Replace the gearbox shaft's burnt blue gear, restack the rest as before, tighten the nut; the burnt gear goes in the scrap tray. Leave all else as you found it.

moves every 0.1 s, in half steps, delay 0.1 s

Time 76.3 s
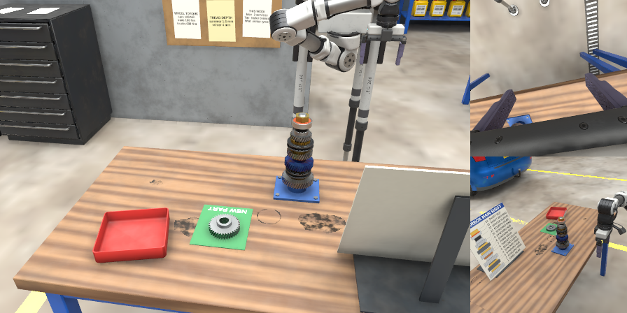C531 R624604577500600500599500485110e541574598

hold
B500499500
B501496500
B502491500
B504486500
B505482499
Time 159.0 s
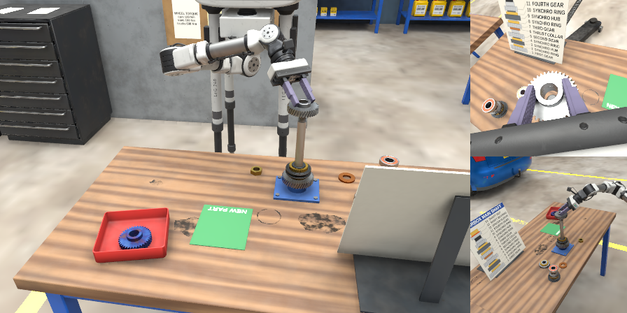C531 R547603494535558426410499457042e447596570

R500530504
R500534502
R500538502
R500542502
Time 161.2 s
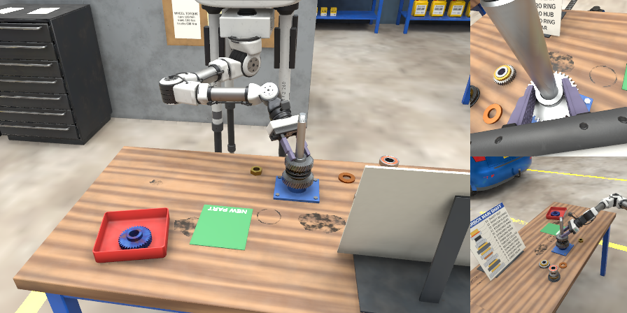C531 R547648494535557426410500457042e443622570

hold
hold
hold
R500500502
R496496510
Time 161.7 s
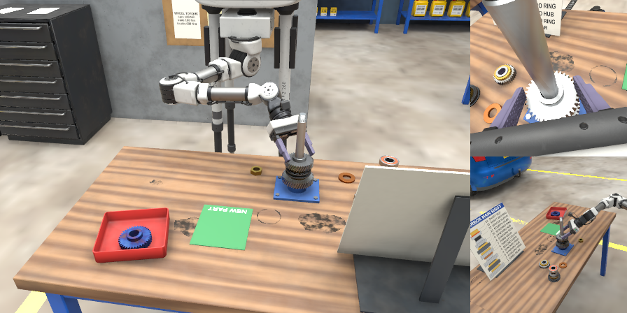C531 R547648494535557426410500457076e443622570

R489490522
R487480544
R488476562500498500500
R514484566500494500500
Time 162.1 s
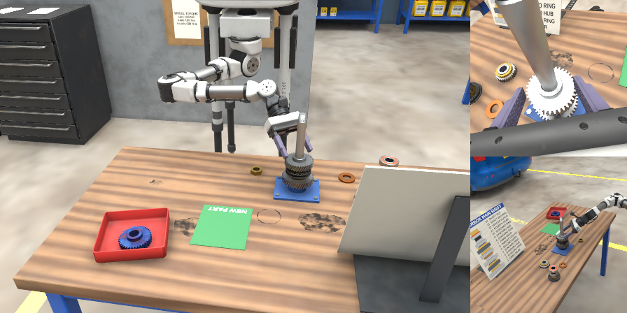C531 R546646499535557426410500457076e441621573

R545496559500492500500e510492486
R581512548500490500500e545496453
R605524539500488500500e568506434
R617532535502488500500e588518424
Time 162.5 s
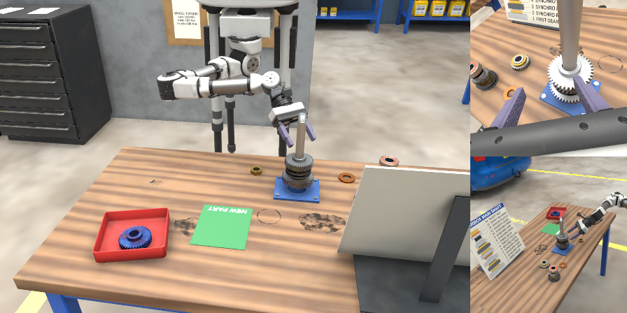C531 R553644511539557428412499453076e443620571

R617534531502488500500e590522430
R608544519500490500500e585528442
R594560502500492500500e577536456
R568572486500494500500e561538472
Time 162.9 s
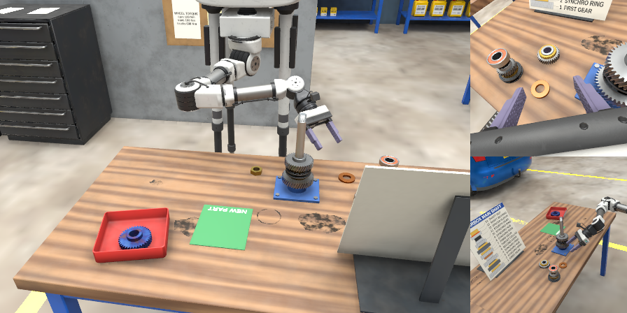C531 R577651517544558431416500446076e461624557

R547568473
R525552475
R512534482
R504516490
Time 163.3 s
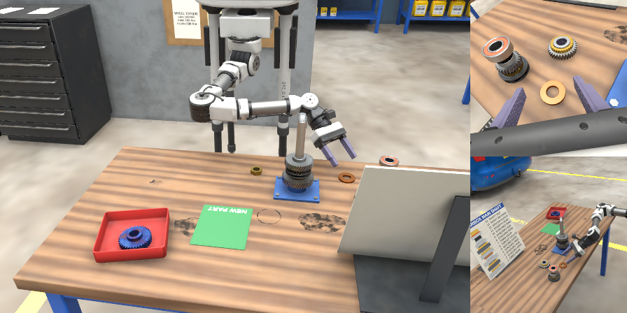C531 R588665513546558433418500443076e471632552

hold
hold
hold
R502508498
R504518494
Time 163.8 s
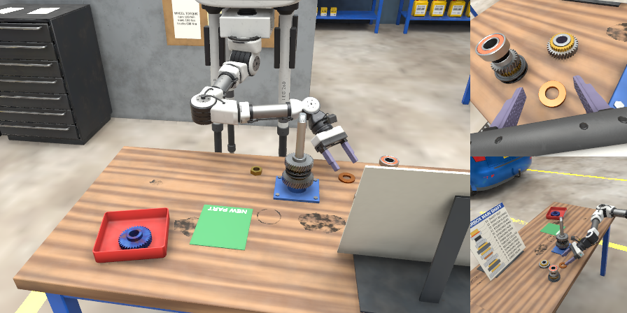C531 R588667511546558433418500443076e471633552

R506534490
R508542486
R508538488e510516500
R506526492
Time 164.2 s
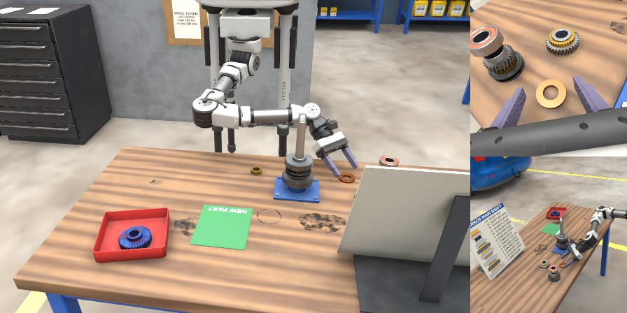C531 R590673509546558433418500443076e473637552

R502512496
hold
hold
hold
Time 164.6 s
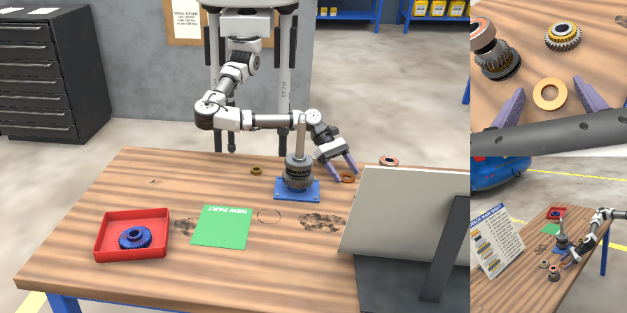C531 R591676508546558432418500443076e474638552

R500500500500500500460
R500500500500500500460
R500500500500500500460
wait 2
R500500500500500500460
R500500500500500500490
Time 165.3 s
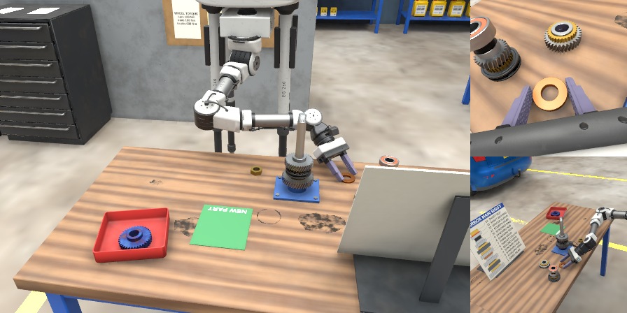C531 R591676508546558432417500444053e473638552

R500500500500500500490
R500492500500500500490
R500480500
R498454498
R494424496
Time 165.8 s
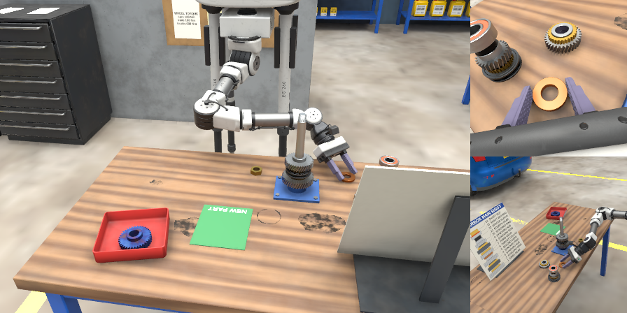C531 R590675508546558433417500444052e473637552

R484396494e488432494
R476378491500502500500e480420497
R464370487500504500500e472422505
R454370485500506500500
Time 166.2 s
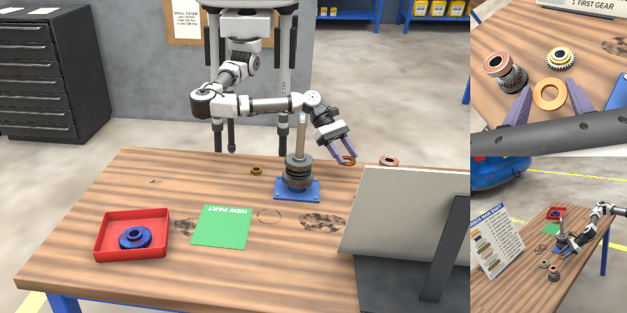C531 R588656507546558432417500444052e471625551

R448374483500506500500
R446374481500506498500e463426523
R443376479500506498500e463430527
R437380476498506500500
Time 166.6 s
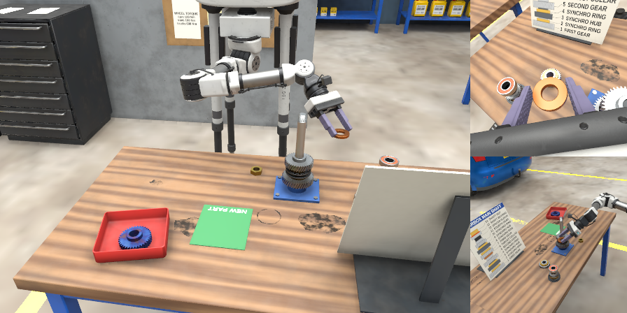C531 R578629504543558431415500447052e464611555

R425394474498508500500
R407416468500510500500
R401446465500510500500
R407474468500510500500
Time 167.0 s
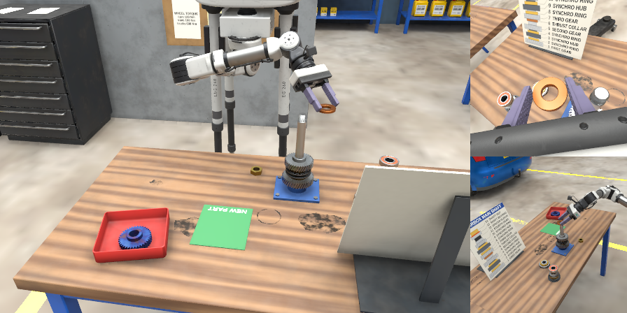C531 R562608499540557428412500452052e455601562

R433500476500508500500
R462516487
R486520496
hold
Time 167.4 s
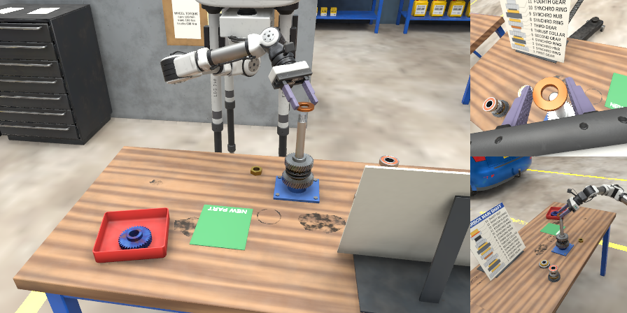C531 R548606494536558427410500456052e447603568

hold
hold
R500512500
R500524500
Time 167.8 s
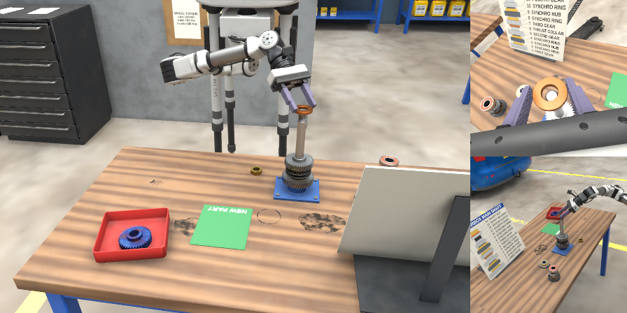C531 R547607494536558426410500456052e447604568

R498534500
R500538500
R500544502
R500550500
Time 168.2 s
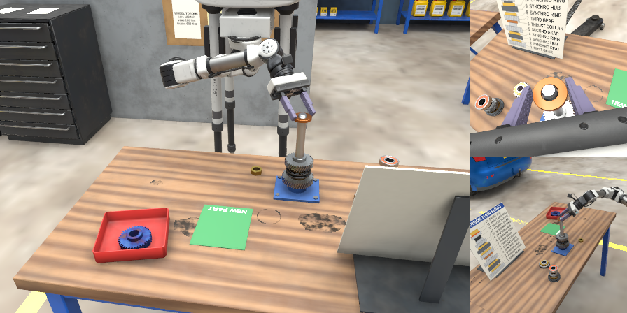C531 R547615494536557426410500456052e446607568

R500566500
R500584500
R500594502
R500590502
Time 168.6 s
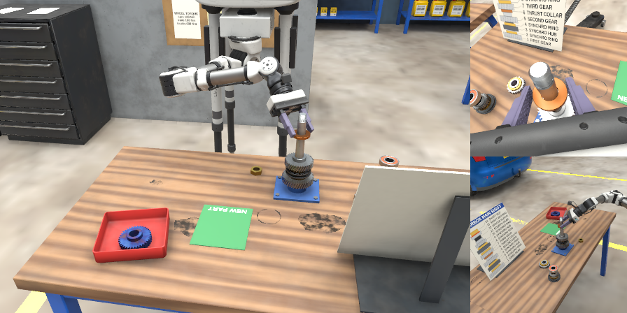C531 R547629494536557426410500456052e445615569

R500570502
R500548502
R500530502
R500520500
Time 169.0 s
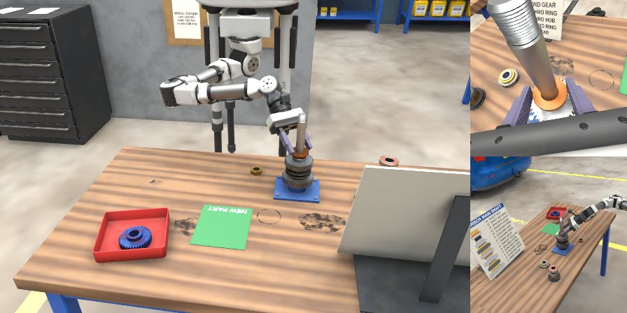C531 R547643494536557426410500456052e444625570

hold
R500502500
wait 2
R500502500500500500540
R500502500500500500540e500492500
R500502500500500500540
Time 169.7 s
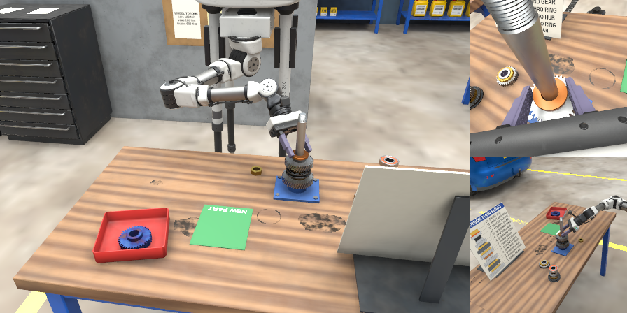C531 R547644494536557426410500456052e444626570

R500502500500500500540
R500500500500500500534
hold
hold
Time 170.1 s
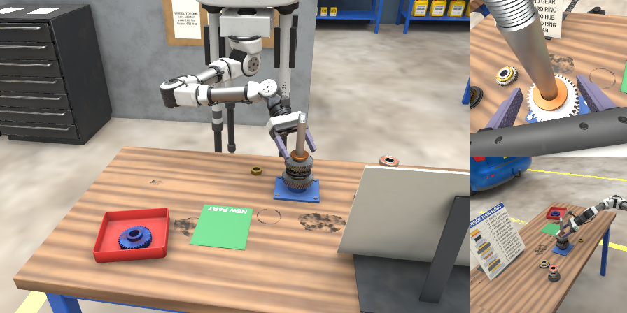C531 R547645494536557426410500456092e444626570

hold
R498500506
R491498520
R487498542
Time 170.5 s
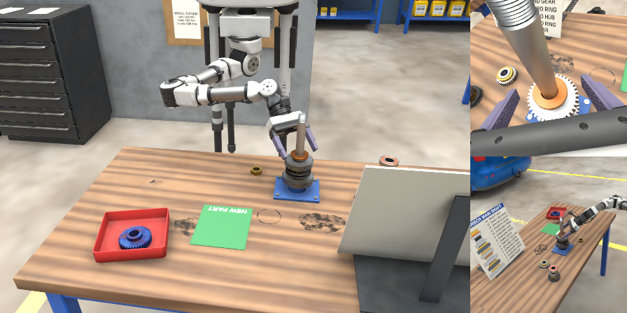C531 R547645495536557426410500456097e443625570

R488500570
R510508586500498500500
R548518589e514512484
R584528578500496500500e549512449
